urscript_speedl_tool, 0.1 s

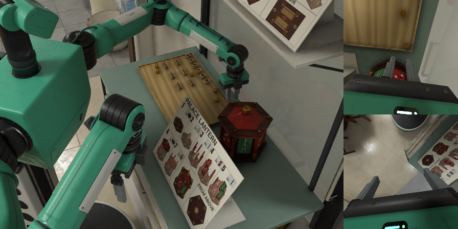R -111 756 562, 0 100 0, 31 0 95, 110. L 232 1094 1223, 0 100 0, 95 0 31, 27. Base. Camera 2064, -1 70 72, 100 2 0

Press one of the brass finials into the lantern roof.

speedl(in_tool([0.000, 0.000, 0.000, 0.00, 0.00, 0.00]), a=5) # right
rq_move(0) # right
speedl(in_tool([0.040, 0.063, 0.190, -0.01, -0.07, -0.52]), a=5) # left
rq_move(193) # left
set_base([0.000, 0.000, 0.00])
